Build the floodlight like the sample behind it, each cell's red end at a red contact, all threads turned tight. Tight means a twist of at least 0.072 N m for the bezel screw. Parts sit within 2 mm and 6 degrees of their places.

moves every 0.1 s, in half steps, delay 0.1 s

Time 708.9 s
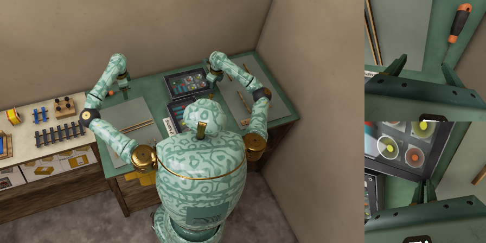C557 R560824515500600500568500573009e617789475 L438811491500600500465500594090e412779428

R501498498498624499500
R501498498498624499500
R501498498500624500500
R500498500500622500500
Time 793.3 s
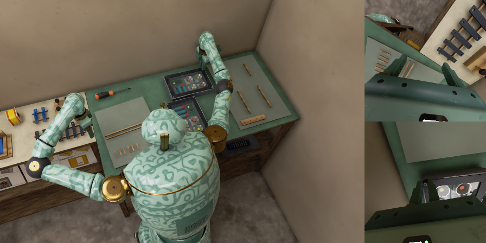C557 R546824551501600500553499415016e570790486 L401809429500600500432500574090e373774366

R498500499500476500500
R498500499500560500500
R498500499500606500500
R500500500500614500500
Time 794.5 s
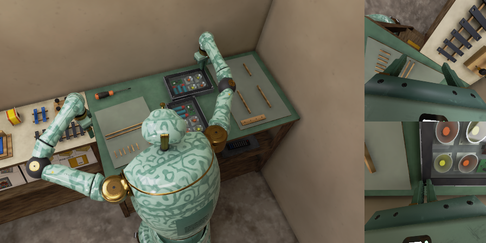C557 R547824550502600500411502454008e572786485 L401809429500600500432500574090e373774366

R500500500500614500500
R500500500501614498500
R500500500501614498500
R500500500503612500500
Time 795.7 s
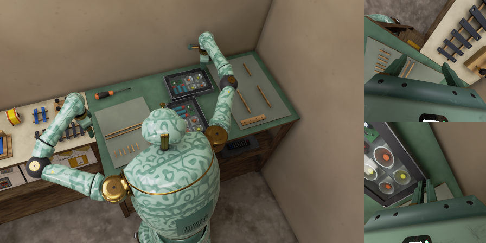C557 R546824551502600499499501600008e573780485 L401809430500600500432500574090e373774366

R501500498500454500507
R501500498500410500500e501502498
R500500500500388500500
R503500500500386500500
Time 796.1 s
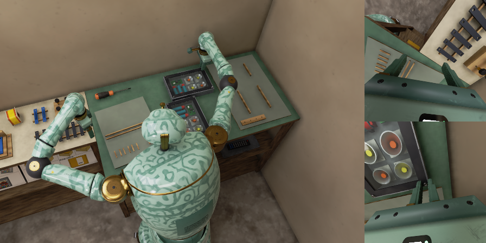C557 R546824551502600499459501591015e574781485 L401808430500600500432500574090e373774366

R501500498500386500500
R501500498500388500500
R498500499499388502500
R500500500499386502500
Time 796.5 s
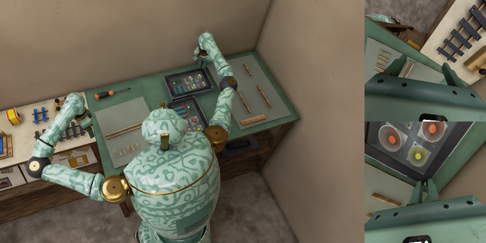C557 R547824551502600500405502532015e574783485 L401809430500600500432500574090e373774366

R501500498500386500500
R500500497500386500500
R500500497500386500500
R501500498498388499500
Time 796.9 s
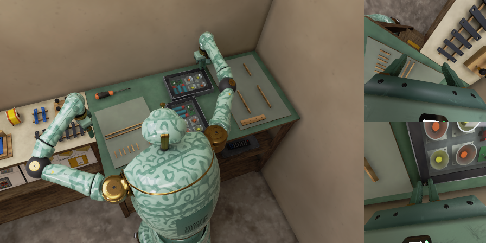C557 R546824551501600500412501452015e573786485 L401809430500600500432500574090e373774366

R501500498498388499500
R501500498500388500500
R501500498500386500500
R500500500500386500500
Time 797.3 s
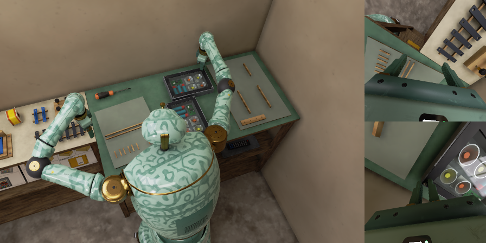C557 R547824551501600500474500403015e572788485 L401809430500600500433500574090e373774366

R500500500500386500500
R498500499500386500500
R501500498500386500500
R501500498500402500492
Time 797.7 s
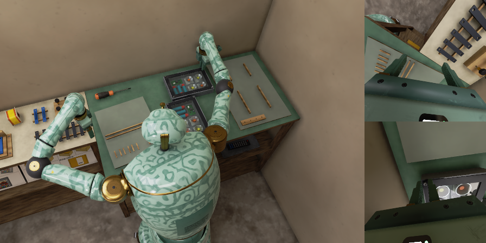C557 R546824551501600500554499416015e570790486 L401809429500600500432500574090e373774366

R500500500500478500500
R498500499500562500500
R498500499500606500500
R498500499500614500500
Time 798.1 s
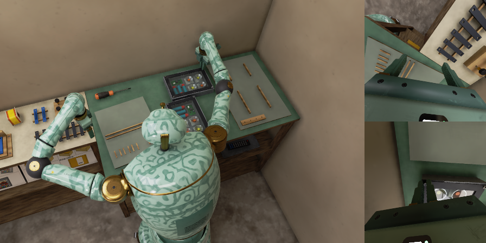C557 R547824551501600500552499415008e570791486 L401808430500600500433500574090e373774366

R500500500500612500500
R500500500500612500500
R500500500500614500500
R500500500500614500500
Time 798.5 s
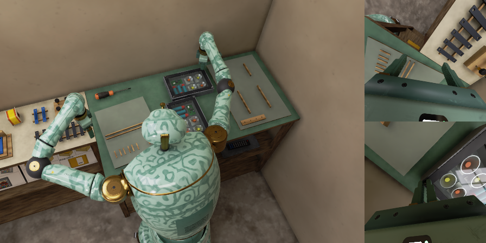C557 R547824551501600500474500403008e571788485 L401808429500600500432500574090e373774366

R500500500501614498500
R500500500501614498500
R500500500503612500500
R500500500502614501500
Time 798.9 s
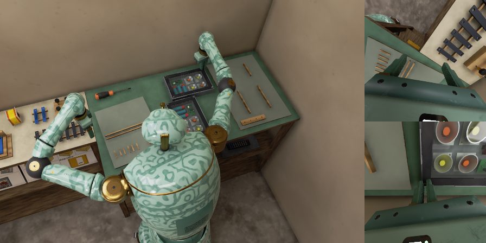C557 R547824550502600500412502453009e572786485 L401808429500600500432500574090e373774366

R500500500500614500500
R500500500500612500500
R500500500501612498500
R500500500501614498500
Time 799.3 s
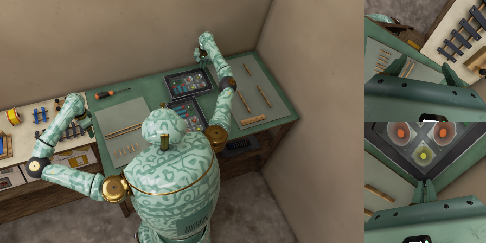C557 R546824550502600500405502533008e573784485 L401809429500600500432500574090e373774366

R500500500500614500500
R500500500500614500500
R500500500501612498500
R500500500501606498500
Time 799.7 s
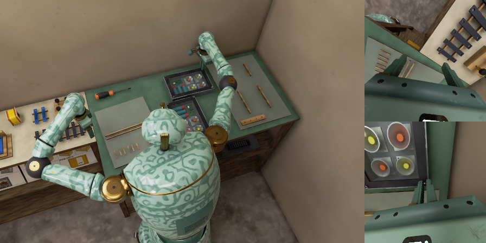C557 R546824551502600499460502591008e573782485 L401809429500600500432500574090e373774366

R500500500502568501500
R501500498502526501500
hold
hold
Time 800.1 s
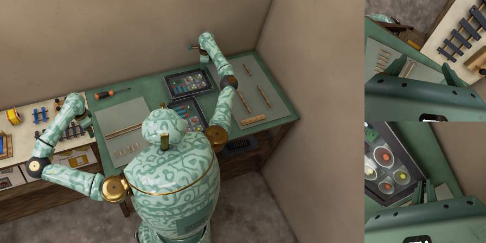C557 R546824551501600500499500600008e574780485 L401809430500600500432500574090e373774366

R501500498500454500507
R501500498500408500500
R500500500500388500500e499504502
R500500500500388500500
